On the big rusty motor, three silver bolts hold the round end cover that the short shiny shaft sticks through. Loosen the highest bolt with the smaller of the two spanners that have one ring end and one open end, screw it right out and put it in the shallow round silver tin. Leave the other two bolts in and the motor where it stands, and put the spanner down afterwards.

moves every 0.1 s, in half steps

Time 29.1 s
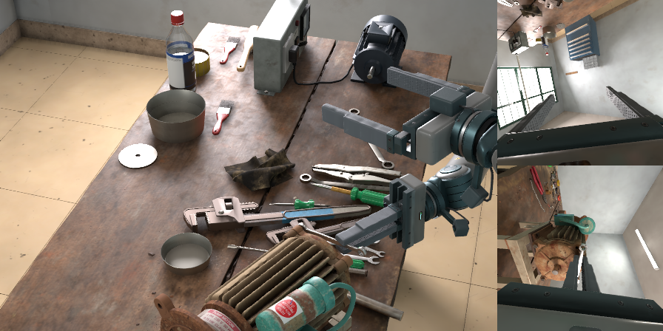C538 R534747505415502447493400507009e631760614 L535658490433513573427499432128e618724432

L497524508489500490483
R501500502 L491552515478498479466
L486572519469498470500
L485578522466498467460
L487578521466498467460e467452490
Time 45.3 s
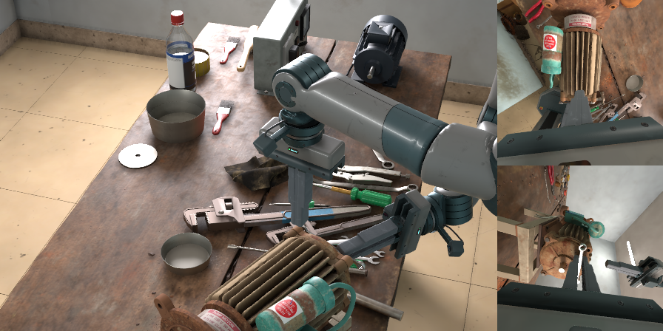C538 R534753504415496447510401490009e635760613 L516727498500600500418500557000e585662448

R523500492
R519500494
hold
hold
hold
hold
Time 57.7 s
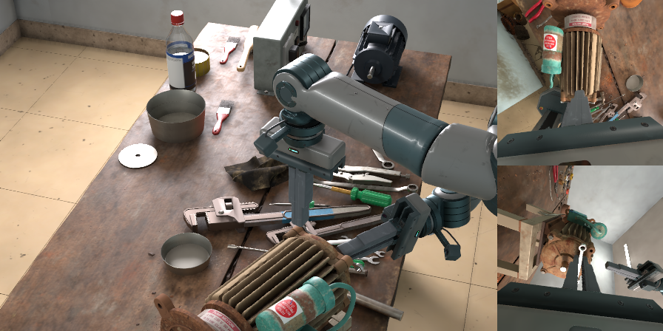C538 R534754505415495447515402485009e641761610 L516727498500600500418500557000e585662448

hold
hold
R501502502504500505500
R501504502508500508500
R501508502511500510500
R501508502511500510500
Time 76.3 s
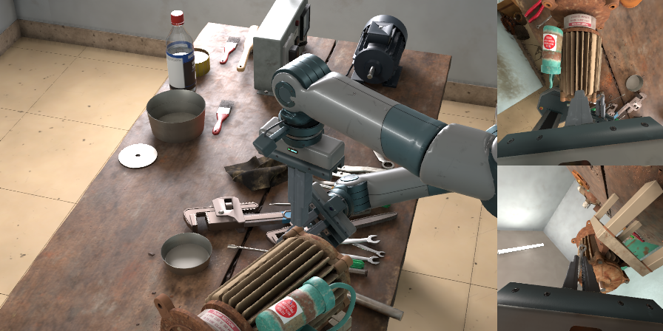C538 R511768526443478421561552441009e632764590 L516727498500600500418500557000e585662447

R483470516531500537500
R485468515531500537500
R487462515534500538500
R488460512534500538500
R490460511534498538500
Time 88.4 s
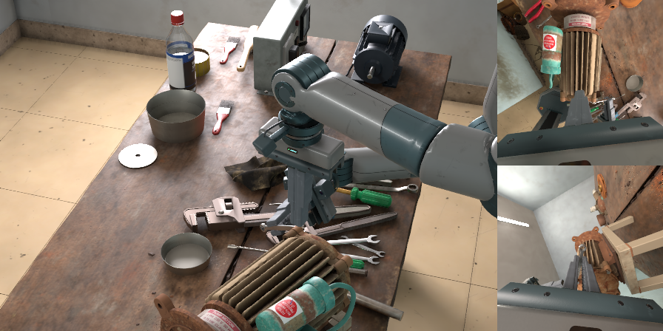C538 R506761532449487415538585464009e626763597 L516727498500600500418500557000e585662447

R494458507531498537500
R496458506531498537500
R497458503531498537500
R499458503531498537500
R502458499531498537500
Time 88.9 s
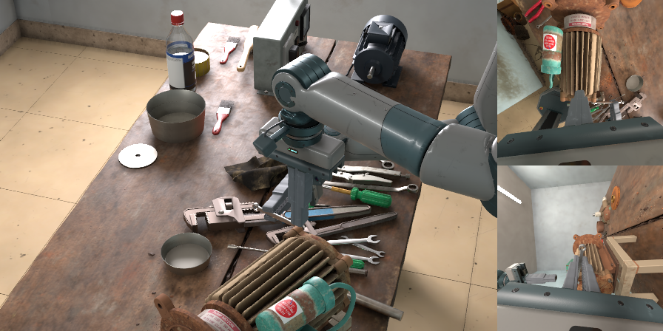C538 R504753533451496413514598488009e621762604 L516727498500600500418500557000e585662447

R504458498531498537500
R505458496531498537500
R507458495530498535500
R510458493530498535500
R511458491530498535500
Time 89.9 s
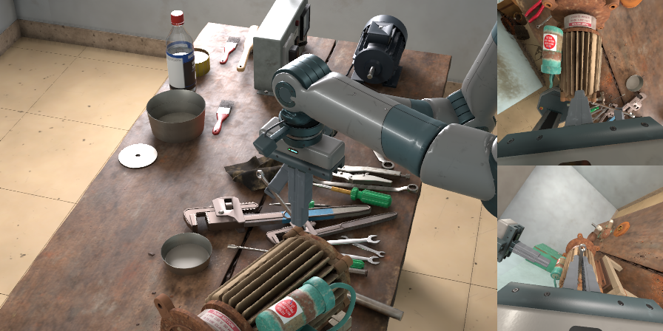C538 R505739532449514415465586536009e616758615 L516727498500600500418500557000e585662447

R521466482532498534500
R522468481533498536500
R524470481533498536500
R525472478533498536500
R525474478532498534500
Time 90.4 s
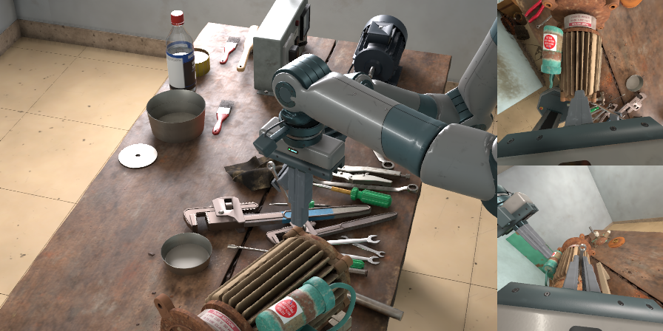C538 R509733528444521420445563555009e614757617 L516727498500600500418500557000e585662447

R527476477532498534500e492502492
R528478475532496534500e494502492
R530480474533496536500
R530482474533498536500
R530486474533498536500
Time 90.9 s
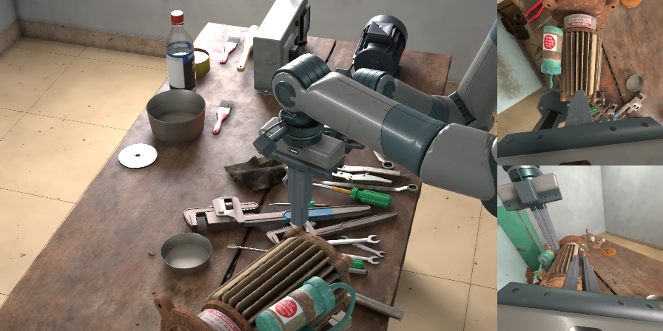C538 R514729524438526426433532567009e614758614 L516727498500600500418500557000e585662447

R532488473533498536500
R532490473535498535500
R532494473535498535500
R532496473534498533500
R532498473534498533500
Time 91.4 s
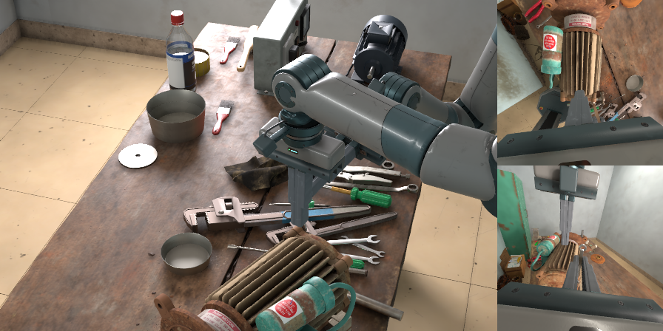C538 R519728518431527432429497571009e616759611 L516727498500600500418500557000e585662447

R532502473535496535500
R532504473535496535500
R530508474535498535500
R530510474535498535500e527508482
R528512475535498535500e530508485
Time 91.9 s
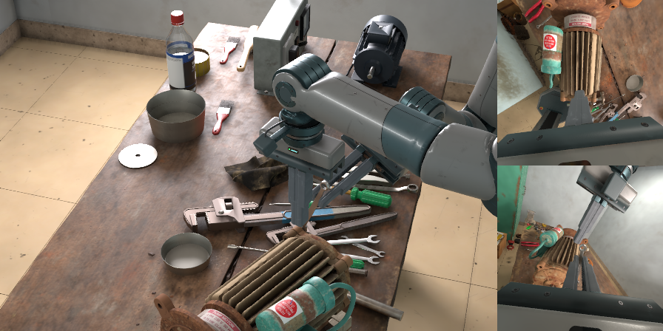C538 R524729513425524438434463565009e621761607 L516727498500600500418500557000e585662447

R528516475536498537500e529506487
R527518477538498536500
R527520477538498536500
R524522479537498534500
R522524481537500534500
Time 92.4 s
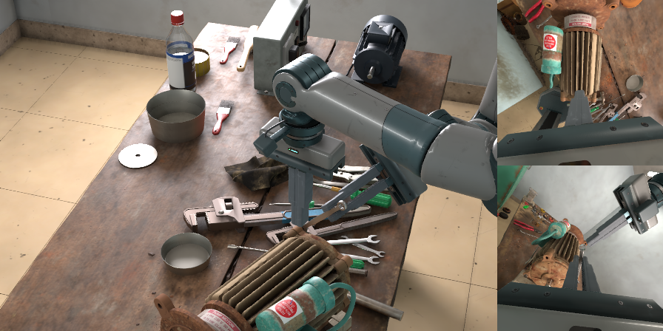C538 R529733509420520443446435553009e628762605 L516727498500600500418500557000e585662447

R521526482535500535500
R521528482537500534500
R518530486537500534500
R516532487537500534500
R515532489537500534500
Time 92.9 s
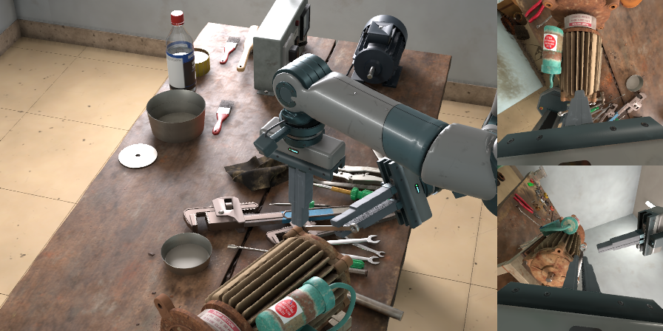C538 R532739505415511448468411532009e636762605 L516727498500600500418500557000e585662448

R513534490537500534500
R510534493537500534500
R508534494537500534500
R507532497533500531500
R504528498529502527500
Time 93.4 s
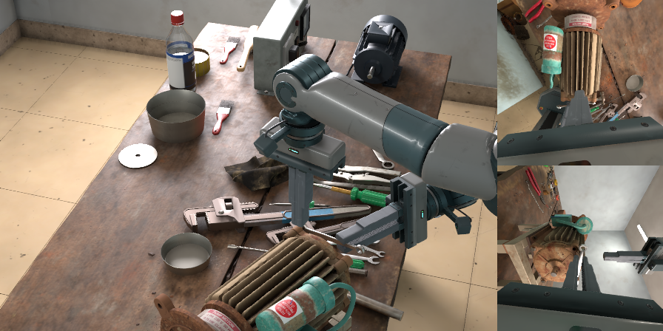C538 R534746504414503449492401509009e643762604 L516727498500600500418500557000e585662448

R502520499522502521500
R503514501515502515500
R501504502506502504500
R503494501496502495500
R504488498492502491500
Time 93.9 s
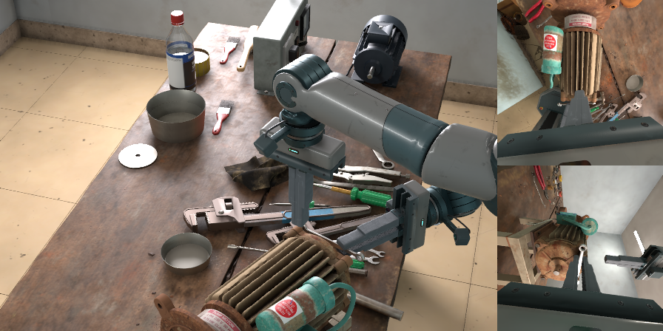C538 R534748504414501450497400503009e645762603 L516727498500600500418500557000e585662448

R508488494492500491500
R516492491493500494500
R522494486
hold
hold
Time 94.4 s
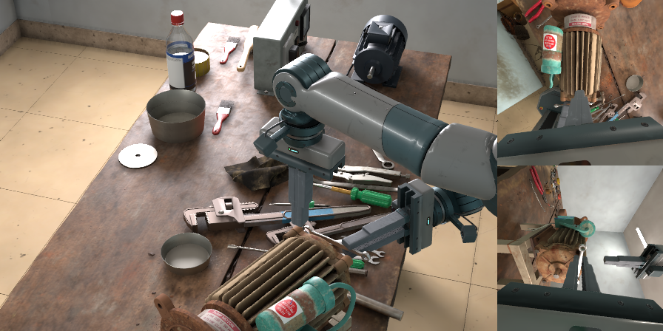C538 R536747502414502450493400507009e647762601 L516727498500600500418500557000e585662448

R506498498
hold
hold
hold
R508482503488500488500
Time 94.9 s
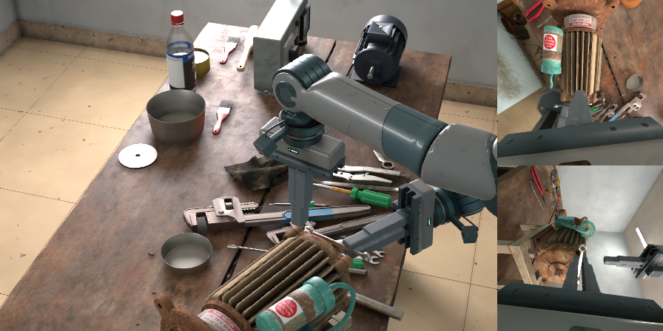C538 R537747502414502450493400507009e647762601 L516727498500600500418500557000e585662447

R512464508473500473500
R506444513457500456500
R493434518442500442500
R473424529427500427500
R458416540415500415500
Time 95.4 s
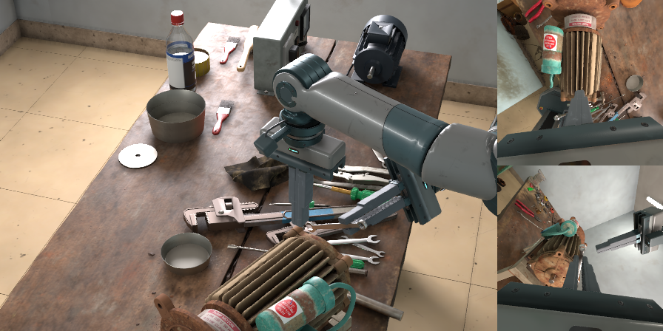C538 R534735506417516447458420543009e639762603 L516727498500600500418500557000e585662448

R447422554409498407500
R439432561406498405500
R433452571406498404500
R426470576406498404500
R423496579403500403500
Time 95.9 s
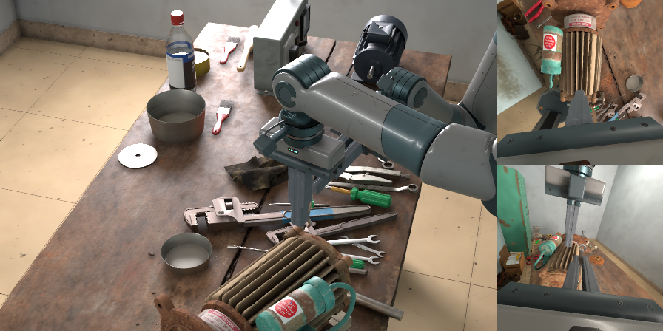C538 R520725520434527430428505569009e617760608 L516727498500600500418500557000e585662447

R424518581402500401500e470482546
R428542575400502400500e494492527
R435562570400502400500e507500506
R446584556400502400500e517508479
R458598544400502400500e521514454
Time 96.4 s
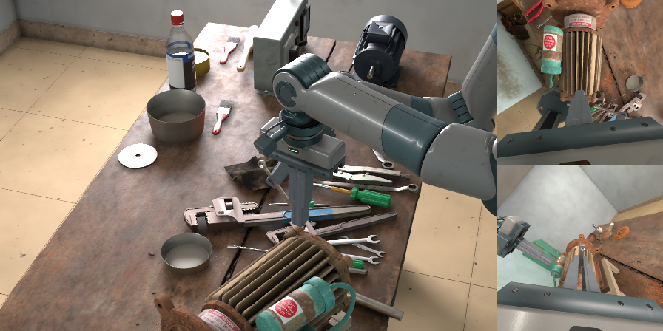C538 R505738535451513414467589532009e615758614 L516727498500600500418500557000e585662447

R477610527400502400500e527520432
R493616509400502400500e531522417
R513616490400502400500e538522407
R529612472401502399500e545518404
R540598463408500405500e551514408
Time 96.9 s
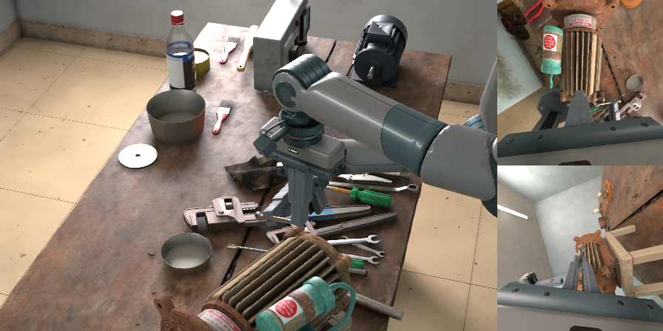C538 R505762535449485415538585462009e623763598 L516727498500600500418500557000e585662447

R546578456420500417500
R543554459436500434500
R537536464451500452500
R524520474469500468500
R509508481
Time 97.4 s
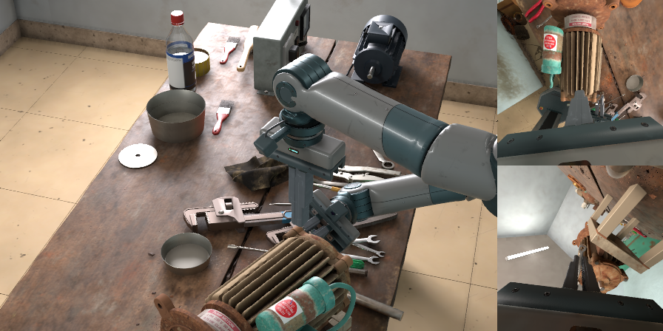C538 R512772528440475424565542436009e633764584 L516727498500600500418500557000e585662447

R501500487
R497496488
hold
R500496496500500500500
hold
hold
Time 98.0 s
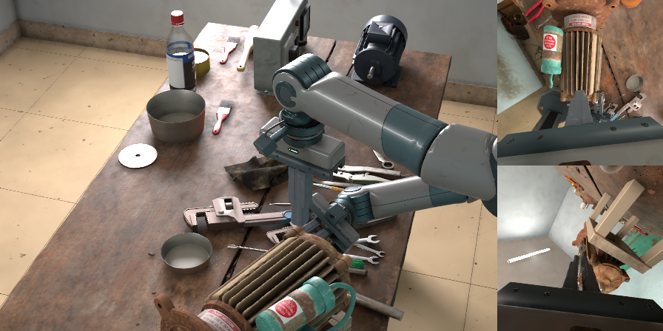C538 R511772526440475424566540436009e633764582 L516727498500600500418500557000e585662447

R505492496498498501500
R508488494
R509484492
R509482492
R509482492
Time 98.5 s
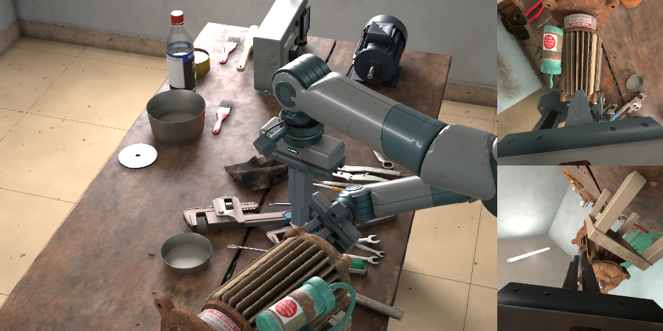C538 R512770525441475423566539436009e634764582 L516727498500600500418500557000e585662447

R508484494
R504488498504500505500
R501488502507500510500
R495484504512500517500
R492482508518500521500
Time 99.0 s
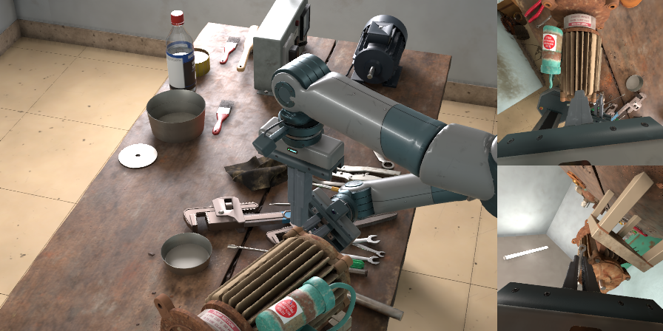C538 R512769526441476423564546438009e635764583 L516727498500600500418500557000e585662447

R488478512525498528500
R485472515530498535500
R483468516532498538500
R485466515532500538500
R486462513534500538500
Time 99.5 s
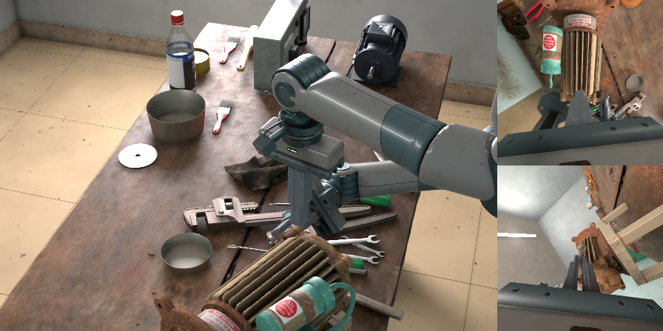C538 R508765529446481418552569450009e629764589 L516727498500600500418500557000e585662447

R488460512534500538500
R489458509534498538500
R492458508532498538500
R493458505531498537500
R495458504531498537500
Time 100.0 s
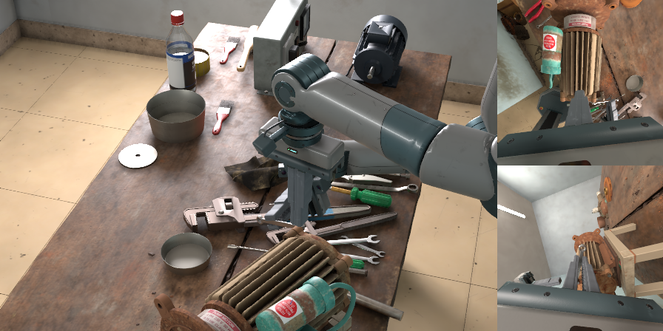C538 R505759532450489414532590470009e624763597 L516727498500600500418500557000e585662447

R499456503531498537500
R500456500532498538500
R502456499532498538500
R503456497534498538500
R507456495533498536500
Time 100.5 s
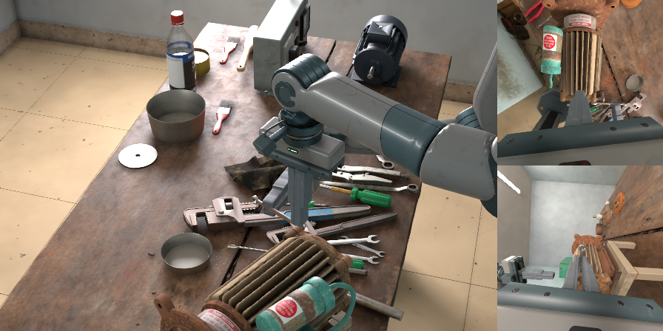C538 R503751534452500412504600497009e621762603 L516727498500600500418500557000e585662447

R508458492533498536500
R509458492531496537500
R511458491531496537500
R514460487533496536500
R516460487533498536500
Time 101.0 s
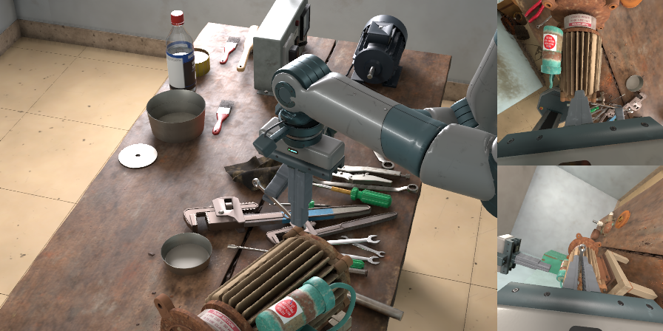C538 R504743533451509413479595522009e618760610 L516727498500600500418500557000e585662447

R518462486533498536500e486494513
R519464483533496536500
R521464482533496536500
R522466480533496536500
R524468479533496536500
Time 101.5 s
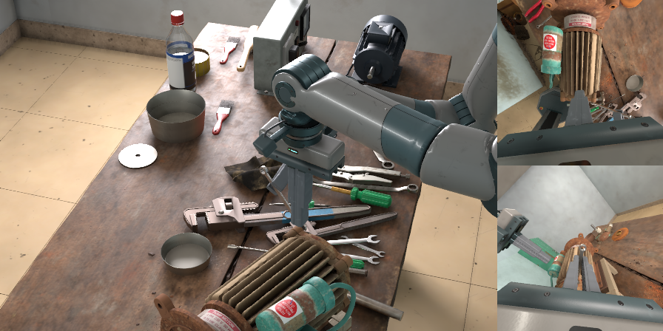C538 R506737531448517416458581542009e616759613 L516727498500600500418500557000e585662447

R524470479533496536500
R525472478533496536500
R527474477533498536500e494500496
R528478475533498536500e494502492
R528480475535498535500e496502491
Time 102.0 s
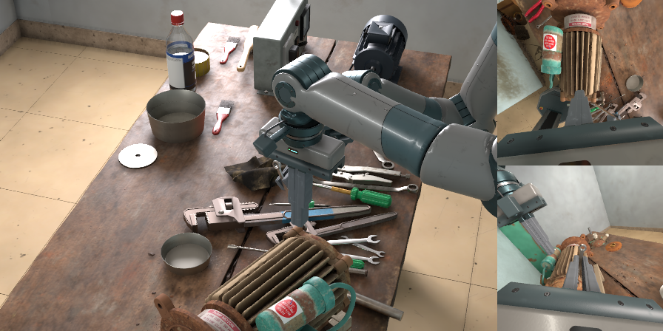C538 R510731527443523421441555559009e615759613 L516727498500600500418500557000e585662447

R530482474535496535500e494502492
R530484474534496533500e498502490
R530488474534498533500e500502491
R531490471535498535500e502502490
R531492471535498535500e504504489
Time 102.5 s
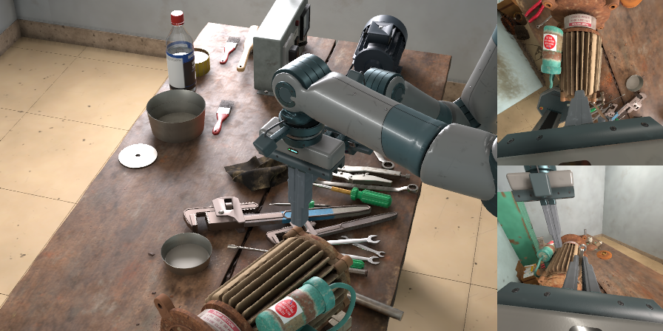C538 R516728522436527428431518570009e616759610 L516727498500600500418500557000e585662447

R531494471535496535500e506504489
R531498471535496535500e510506487
R532500473535498535500e512506488
R532504473535498535500e517506488
R530506474535498535500
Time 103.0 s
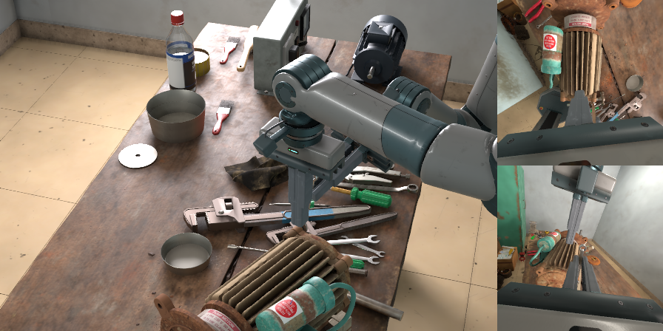C538 R521728516429527435430483570009e619761606 L516727498500600500418500557000e585662447

R530508474535498535500
R530512474537498534500
R528514475537498534500
R526516475537498534500
R525518478537498534500
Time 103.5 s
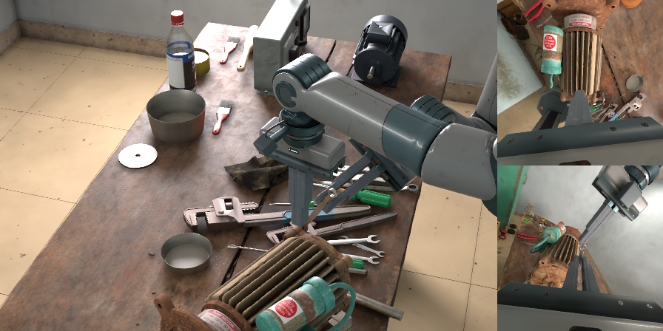C538 R526731511422523441439449561009e626762604 L516727498500600500418500557000e585662447

R525520478537498534500
R524522479537500534500
R522524481537500534500
R521526482538500536500
R519528483537500534500
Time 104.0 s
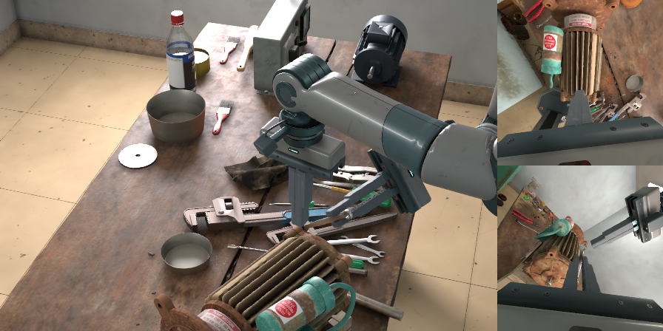C538 R531735507417516446456422545009e633762603 L516727498500600500418500557000e585662448

R518530486537500534500
R516532487537500534500
R513532490537500534500
R511534491537500534500
R510534493537500534500
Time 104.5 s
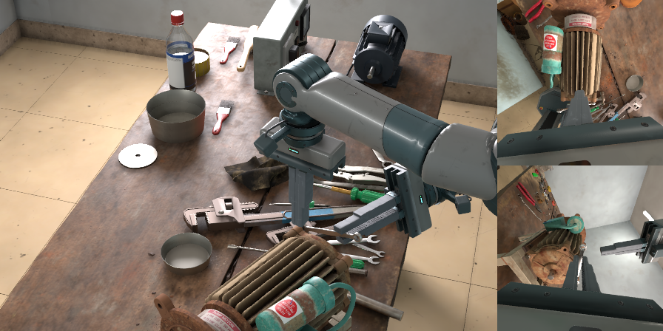C538 R533742505414508449478405523009e640762603 L516727498500600500418500557000e585662448

R507534495537500534500
R506532498533500531500
R504526498529502527500
R503520501522502521500
R501514502515502515500
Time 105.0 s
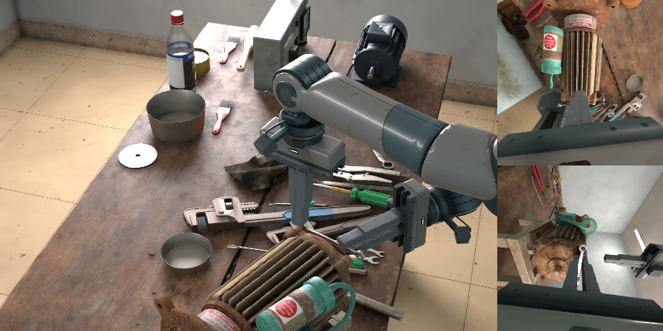C538 R534748504413501450497400503009e647762602 L516727498500600500418500557000e585662448

R503502501503502503500
R502490499494502492500
R507486497488502488500
R510486493489500490500
R517490488
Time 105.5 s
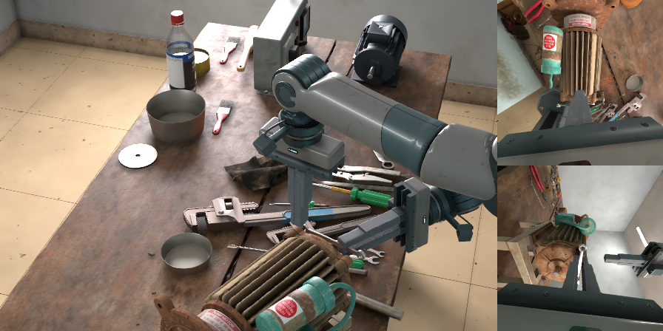C538 R535747503413503450493400507009e647762601 L516727498500600500418500557000e585662448

R520494485
hold
hold
R506502498
hold
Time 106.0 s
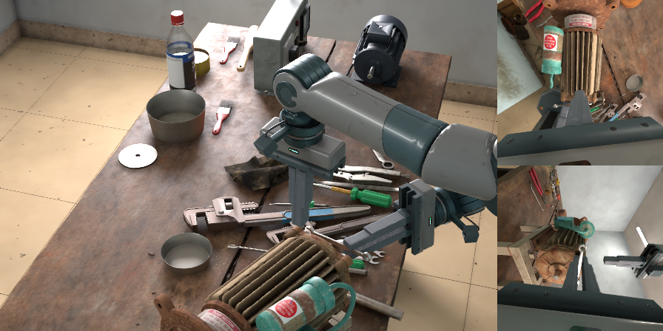C538 R537747502413503450492401508009e649762600 L516727498500600500418500557000e585662447

hold
hold
R508484503488500488500
R510468509476500475500
R505446515457500457500
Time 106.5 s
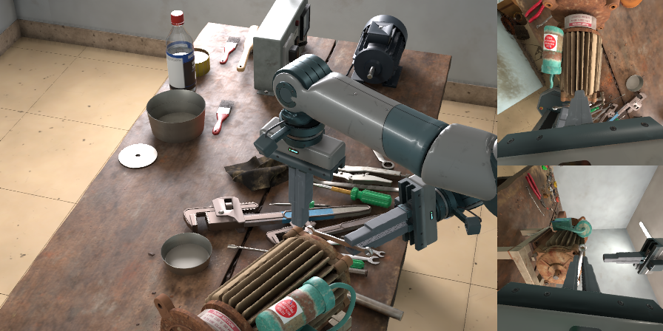C538 R538745503414506450484403516009e648762600 L516727498500600500418500557000e585662448

R492432521445500443500
R472420532427500427500
R458414540418498416500
R448420551410498408500
R439432561406498405500
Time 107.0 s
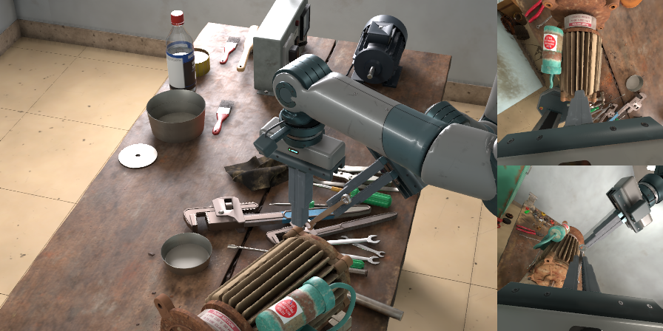C538 R529729511423523441439448560009e631763602 L516727498500600500418500557000e585662448

R433452571406498404500
R427470578404500404500e417482540
R424496581403500403500e445482544
R422518582402500401500e468486538
R426542576400500400500e488492523
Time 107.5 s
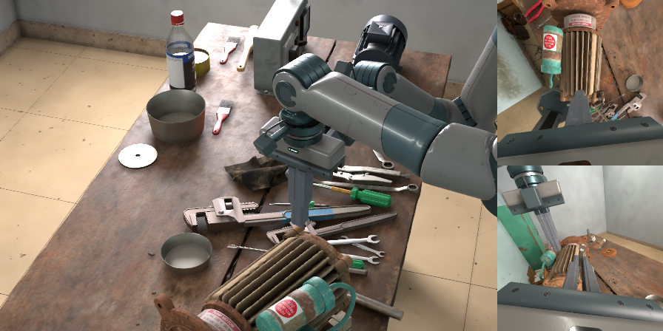C538 R513727527442525422436544562009e615759610 L516727498500600500418500557000e585662447

R432562569400502400500e502500504
R446584556400502400500e514508477
R460600544400502400500e519514454
R479610527399502398500e526518434
R493616509399502398500e528518420
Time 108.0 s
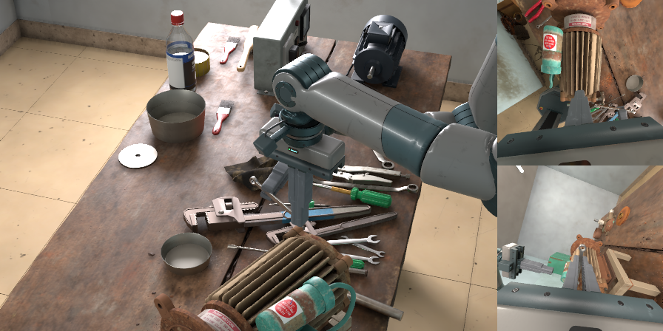C538 R503747537453501412495600504009e618761606 L516727498500600500418500557000e585662447

R513616490401502397500e537518410
R530614474401502399500
R542598462409500407500
R546578456419500420500
R543554457436500434500
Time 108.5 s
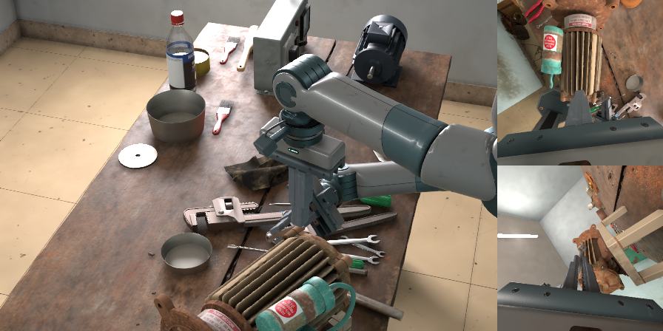C538 R509768532445478420556562445009e628764587 L516727498500600500418500557000e585662447

R537536464452500449500
R524520474469500468500
R510508483
R501500487
R495496489499498498500
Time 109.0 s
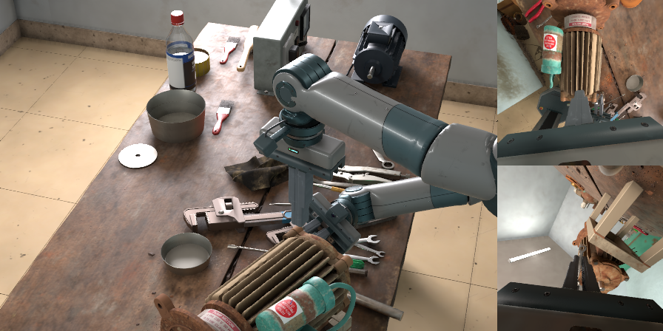C538 R512772527440475424565540436009e634764580 L516727498500600500418500557000e585662448

hold
hold
hold
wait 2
R505492496
R508486492
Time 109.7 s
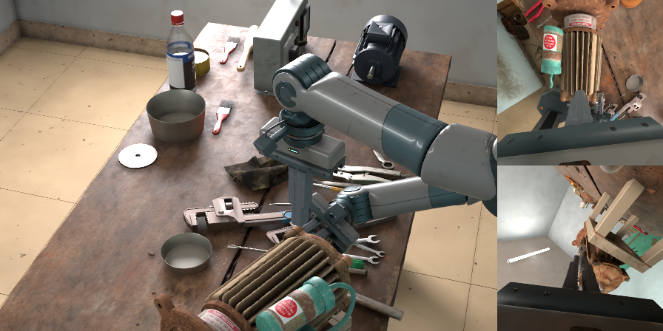C538 R511772526441475423566540436009e633764580 L516727498500600500418500557000e585662447

R509484492498500501500
R509484492
R509484492
R508484494501500502500
R504488498504500505500
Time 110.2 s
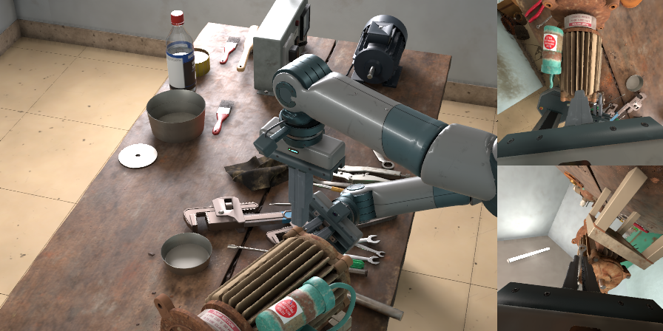C538 R513769525440475424566540436009e635764579 L516727498500600500418500557000e585662447

R501488502507500510500
R496484506512500517500
R492482508518498521500
R488478512525498528500
R485472515530498533500
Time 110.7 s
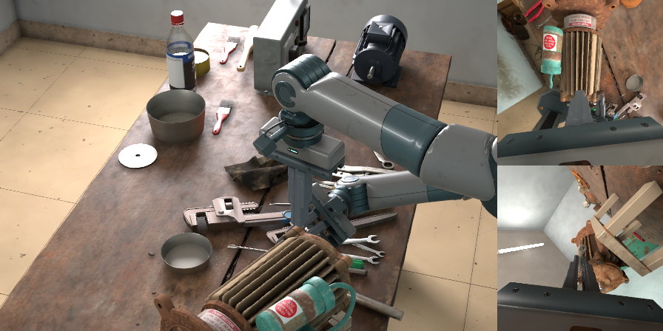C538 R510768527444478421560555442009e633764582 L516727498500600500418500557000e585662447

R485468515531500537500
R485466515534500538500
R486462513532500538500
R488460512534498538500
R489458509532498538500
